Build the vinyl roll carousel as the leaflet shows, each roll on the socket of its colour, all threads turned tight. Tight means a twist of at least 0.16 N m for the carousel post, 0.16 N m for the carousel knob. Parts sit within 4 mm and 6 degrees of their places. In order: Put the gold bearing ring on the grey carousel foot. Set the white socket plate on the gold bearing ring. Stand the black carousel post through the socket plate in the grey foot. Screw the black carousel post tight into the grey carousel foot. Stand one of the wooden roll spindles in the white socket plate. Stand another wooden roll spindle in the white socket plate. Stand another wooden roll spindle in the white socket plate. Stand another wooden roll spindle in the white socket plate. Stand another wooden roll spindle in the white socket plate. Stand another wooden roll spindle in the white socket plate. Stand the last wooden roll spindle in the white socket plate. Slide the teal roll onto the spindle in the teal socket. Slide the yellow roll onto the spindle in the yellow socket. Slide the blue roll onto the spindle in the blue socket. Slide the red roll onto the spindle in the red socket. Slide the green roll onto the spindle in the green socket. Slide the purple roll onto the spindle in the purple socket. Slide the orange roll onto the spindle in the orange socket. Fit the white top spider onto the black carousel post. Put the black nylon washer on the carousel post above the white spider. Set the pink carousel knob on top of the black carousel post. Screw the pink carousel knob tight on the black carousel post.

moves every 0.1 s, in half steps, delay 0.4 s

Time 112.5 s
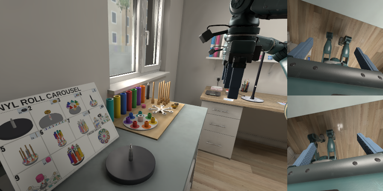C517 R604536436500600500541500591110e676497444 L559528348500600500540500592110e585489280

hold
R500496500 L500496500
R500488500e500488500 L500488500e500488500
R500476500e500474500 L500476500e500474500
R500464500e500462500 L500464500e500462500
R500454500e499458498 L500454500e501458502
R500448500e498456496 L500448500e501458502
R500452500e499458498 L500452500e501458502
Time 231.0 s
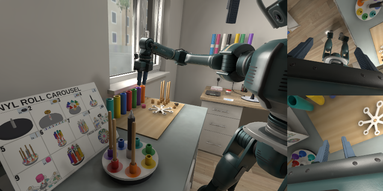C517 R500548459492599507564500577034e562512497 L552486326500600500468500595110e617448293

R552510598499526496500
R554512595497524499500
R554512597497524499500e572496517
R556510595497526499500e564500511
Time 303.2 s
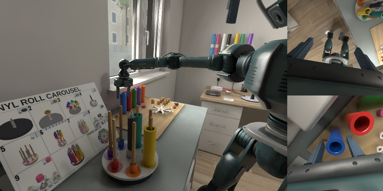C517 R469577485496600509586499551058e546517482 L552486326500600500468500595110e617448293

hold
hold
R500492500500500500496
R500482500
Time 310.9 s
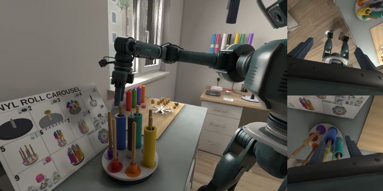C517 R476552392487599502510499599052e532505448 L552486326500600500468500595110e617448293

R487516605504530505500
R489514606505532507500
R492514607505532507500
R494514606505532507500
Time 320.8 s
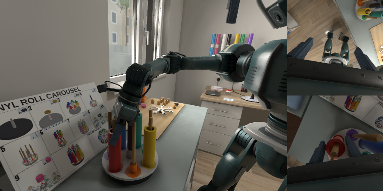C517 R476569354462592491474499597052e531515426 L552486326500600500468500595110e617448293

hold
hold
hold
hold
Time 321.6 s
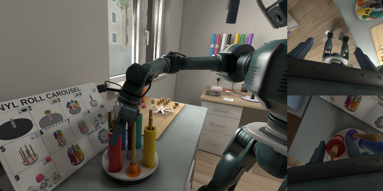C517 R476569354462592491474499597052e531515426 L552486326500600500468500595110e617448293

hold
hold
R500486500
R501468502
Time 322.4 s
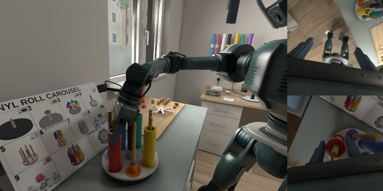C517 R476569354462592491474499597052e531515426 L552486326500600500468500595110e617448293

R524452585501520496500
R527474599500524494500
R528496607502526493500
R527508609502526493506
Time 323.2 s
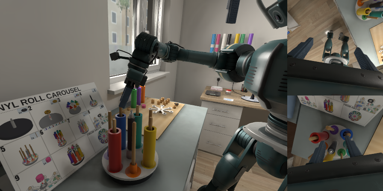C517 R484548380464593500496499600052e533504453 L552486326500600500468500595110e617448293

R516516609500526494500
R513516608500526494500
R510516611499526492500
R510516609498526494500
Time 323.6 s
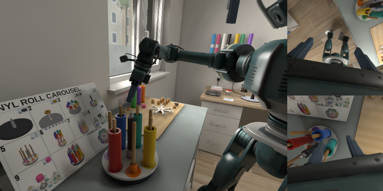C517 R488551401468595505512499599058e538506467 L552486326500600500468500595110e617448293

R508516610498526494500
R506516611498524494500
R503516609498524494500
R501516608498526494500
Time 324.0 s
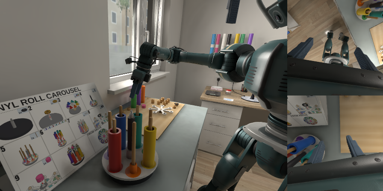C517 R491554425474596509531499595058e547508482 L552486326500600500468500595110e617448293

R499514609498526494500
R497514610498526494500
R495516610499526496500
R493516609497526497500
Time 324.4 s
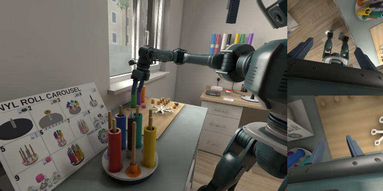C517 R492558448480597512548500588058e558511494 L552486326500600500468500595110e617448293

R490516608497526497500
R489514606497526497500
R487514605497524497500
R483516606497524497500e489496493
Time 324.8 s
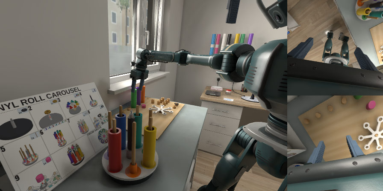C517 R491561472486598513564499577058e566512500 L552486326500600500468500595110e617448293

R482514598497524497500e478494487 Le501496497
R484512585497522497500
R485508563497516499500
R488506538500510500500
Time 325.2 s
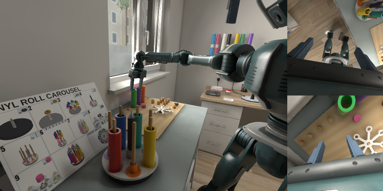C517 R488565498492599511579499561058e567512501 L552486326500600500468500595110e617447293

R494502519
hold
R500500500500500500500
hold
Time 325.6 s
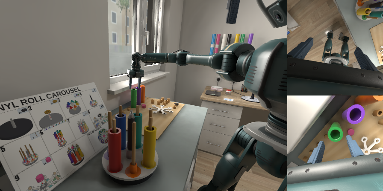C517 R485567514496599509587499549058e562512498 L552486326500600500468500595110e617447293

hold
R498512501
R498524501
R498536501
R500540500
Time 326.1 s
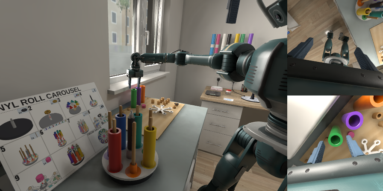C517 R485567515496599510588499548058e561512497 L552486326500600500468500595110e617447293

R500536500
R500524500
R500512500
hold
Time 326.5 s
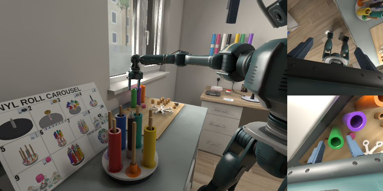C517 R484572516496599510588499548058e561513497 L552486326500600500468500595110e617447293

hold
R500500500500500500481
hold
hold
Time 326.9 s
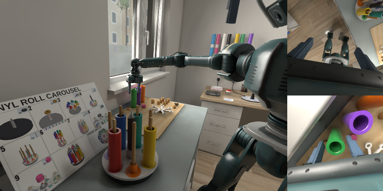C517 R484578516496599510588499548058e561515496 L552486326500600500468500595110e617447293

hold
hold
hold
R500490500500500500496
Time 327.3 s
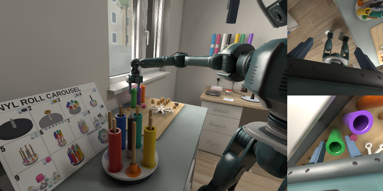C517 R484578516496599510588499548042e561515496 L552486326500600500468500595110e617447293

R500482500
R500472500
R501464496500498500500
R503446480500492500500
R507434459500486500500
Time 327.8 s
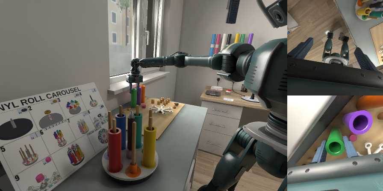C517 R484576516496599510587499548041e561515497 L552486326500600500468500595110e617447293

R510432435500480500500
R512440415500474500500
R515448405499472498500
R515454401499470498500
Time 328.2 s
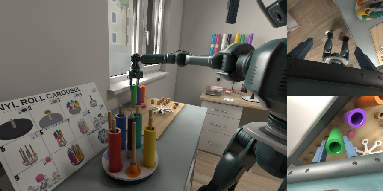C517 R485567513495599510586499552041e562513498 L552486326500600500468500595110e617447293

R516458398497470499500
R516462396498468501500
R518464396500468500500e488488490
R517468394499468498500e482484485
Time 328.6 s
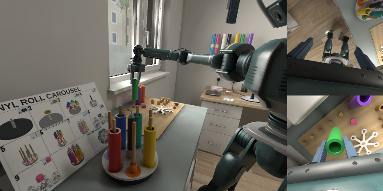C517 R488554495494599509574499567041e566510500 L552486326500600500468500595110e617447293

R515468395499468498500
R516468396500468500500
R518468396500468500500
R517470394497468499500
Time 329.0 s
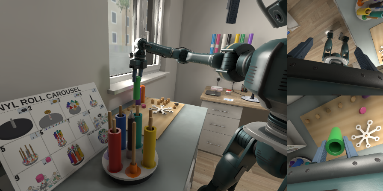C517 R492546473491599508557499582041e564509499 L552486326500600500468500595110e617447293

R517468394497466499500
R516468396500468500500
R516468396500468500500
R518470396500468500500e459476447
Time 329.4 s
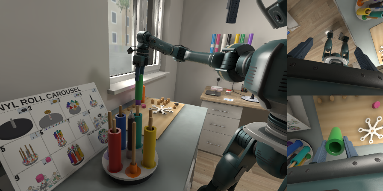C517 R495540450490599505535498594041e558506494 L552486326500600500468500595110e617448293

R518470396500468500500e462472443
R517470394500468500500
R516470396498468501500
R517470394497466499500e470468430
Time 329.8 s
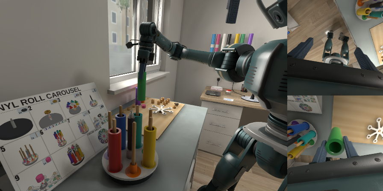C517 R499533428490599503512498599041e549503485 L552486326500600500468500595110e617448293

R517472394500466500500e478456427
R517474394500468500500
R516480403500470500500
R514488414498474501500
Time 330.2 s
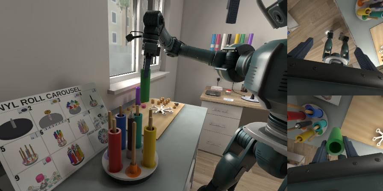C517 R503527406489599500487498599041e541497471 L552486326500600500468500595110e617448293

R509500437498482501500
R507506461500488500500
R502506482500494500500
R501502496
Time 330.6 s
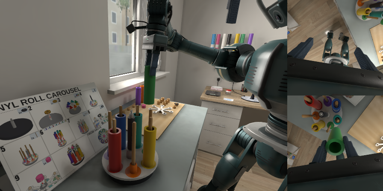C517 R507522382490599498462498593041e536490451 L552486326500600500468500595110e617448293

hold
hold
R501514502498500501500
R501530502499500503500
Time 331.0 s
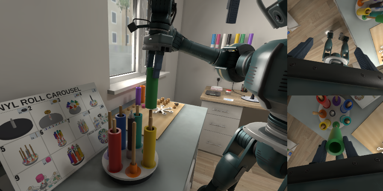C517 R507523376490599497457498590041e535490447 L552486326500600500468500595110e617448293

R501544502
R502552499
R500570500
R500588500
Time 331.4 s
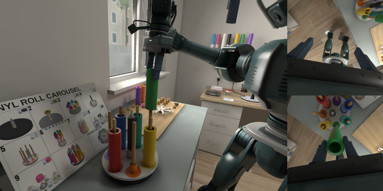C517 R508525377489599497457498590041e535490448 L552486326500600500468500595110e617448293

R500598500
R500600500e496538508
R500588500
R500574500
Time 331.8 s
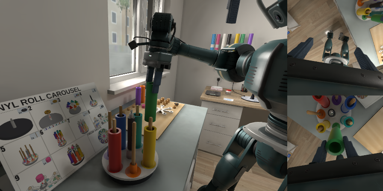C517 R508538377489599497457498590041e534496450 L552486326500600500468500595110e617448293

R500562500
R500554500
R500542500
R500532500
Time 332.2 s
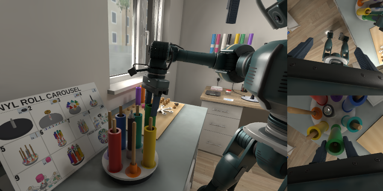C517 R507558376489599497457498590041e533505451 L552486326500600500468500595110e617448293

R502516499
hold
R500500500
hold
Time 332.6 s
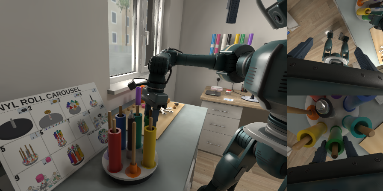C517 R507569376489599496457498590041e532511452 L552486326500600500468500595110e617448293

hold
R500500500500500500511
hold
hold
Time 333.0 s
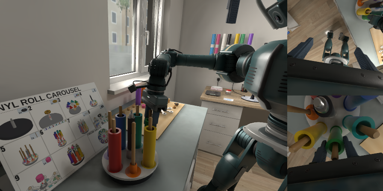C517 R508570376489599496457498590041e532511451 L552486326500600500468500595110e617448293

hold
hold
hold
hold
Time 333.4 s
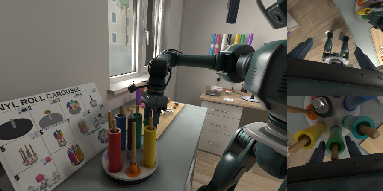C517 R508570376489599496457499590052e532511451 L552486326500600500468500595110e617448293

hold
hold
hold
R500486500
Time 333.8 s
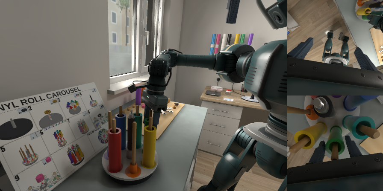C517 R508570376489599496457498590052e532511451 L552486326500600500468500595110e617448293

R500470500
R499446503
R498430507500502500500
R497428522498506501500
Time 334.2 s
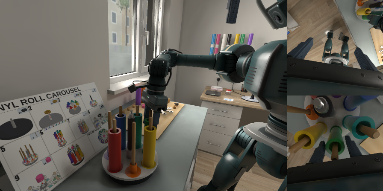C517 R508569376489599497457498590052e532511451 L552486326500600500468500595110e617448293

R497442544499512503500
R494468570501522502500
R490490591501528502500
R487504600499530503500
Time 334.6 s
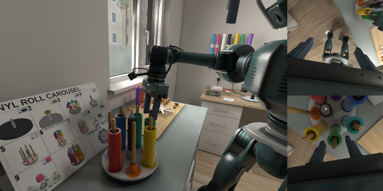C517 R507558378489599496458499591052e533507452 L552486326500600500468500595110e617448293

R489510604499530503506e541502583
R489512606499532503500
R489510606501532504500
R488512607501532504500
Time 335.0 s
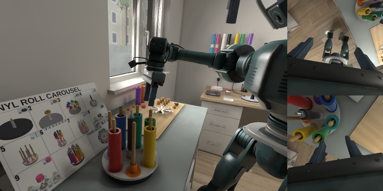C517 R506552394486599498474498597052e537504464 L552486326500600500468500595110e617448293

R488514608501532504500
R488512608501532504500
R489512606501532504500
R489512606501532504500
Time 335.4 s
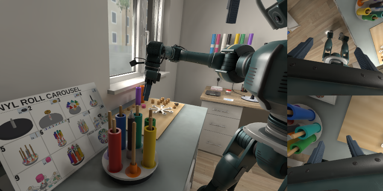C517 R503554419483599501500499600058e549506485 L552486326500600500468500595110e617448293

R489512606501532504500e550504539
R489512606501532504500
R489510606501532504500
R490512608503532503500
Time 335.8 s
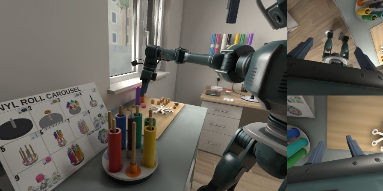C517 R501557439481598505521499598058e557509494 L552486326500600500468500595110e617448293

R490512608503532503500
R488512608503532503500
R488510608503532503500
R489510606503532503500
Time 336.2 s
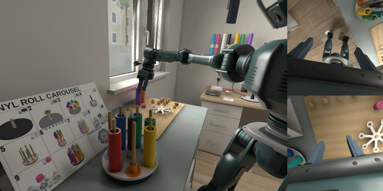C517 R498559462480598510544500590058e568510502 L552486326500600500468500595110e617448293

R491512605503532503500
R492512607503532503500
R492512607503530503500
R489512606503530503500
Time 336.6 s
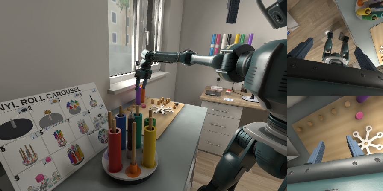C517 R496562486482597516564499577058e575512505 L552486326500600500468500595110e617448293

R491512603503532503500
R490510597503530503500
R493508586504526501500
R495506562503518501500
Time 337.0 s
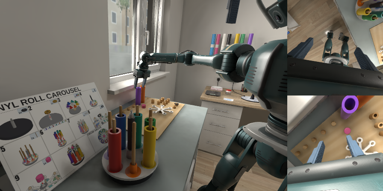C517 R494565509484596522580499560058e578512507 L552486326500600500468500595110e617448293

R495504538503512501500
R499502520
hold
R500500500
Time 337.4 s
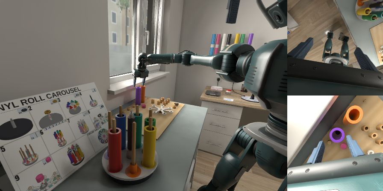C517 R492567529489596527591499541058e573513505 L552486326500600500468500595110e617448293

hold
hold
R500512500
R500524500
R498536501
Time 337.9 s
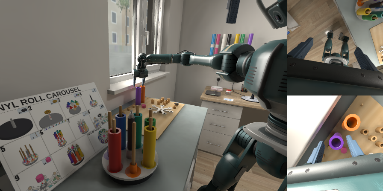C517 R492567532489595528592499538058e572513504 L552486326500600500468500595110e617448293

R498540501
R500534500
R502524499
R500512500
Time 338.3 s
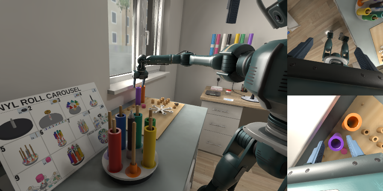C517 R492571532489595528592499538058e572513504 L552486326500600500468500595110e617448293

R500504500
hold
R500500500500500500480
hold
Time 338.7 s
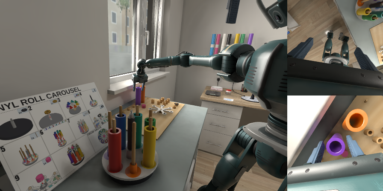C517 R492577532489595528592499538058e571514504 L552486326500600500468500595110e617448293

hold
hold
hold
hold
R500500500500500500496
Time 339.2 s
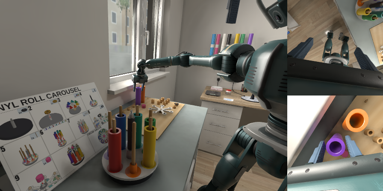C517 R492577532489595528592499538044e571514503 L552486326500600500468500595110e617448293

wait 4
R500492500
R500482500
R500472500
R499462496
R497448480500496500500
R494434460500490500500
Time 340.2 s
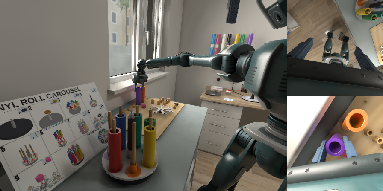C517 R492576532489595528592499538042e571514504 L552486326500600500468500595110e617448293

R491434433500486500500
R488440415500482500500
R486448403500478500500
R485456399500478500500
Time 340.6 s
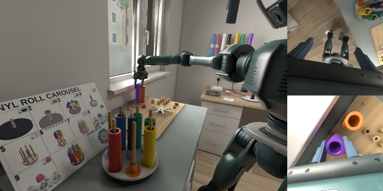C517 R491567529489595528591499540042e573513504 L552486326500600500468500595110e617448293

R484460397498478501500
R484464397498478501500
R486466397499478498500
R485468395499476498500
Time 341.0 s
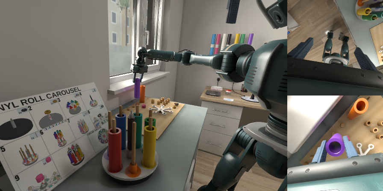C517 R489554511484595526585499553042e572511504 L552486326500600500468500595110e617448293

R485470395500476500500e463484473
R485470395500478500500
R485470395500478500500
R485472393500476500500
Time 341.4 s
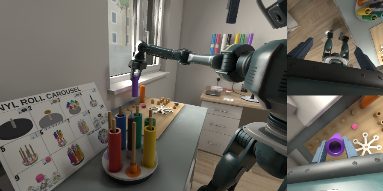C517 R486547492481595524576499564042e567511501 L552486326500600500468500595110e617448293

R485470395498476501500
R485468395498478501500
R486470397500478500500
R485470393500476500500
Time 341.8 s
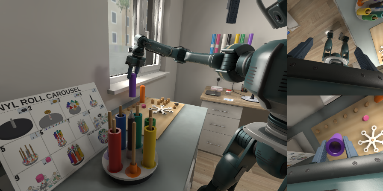C517 R483541469477595520564499577042e559508495 L552486326500600500468500595110e617448293

R485470393500476500500
R485470395500478500500
R485470395500478500500
R485470395498476501500
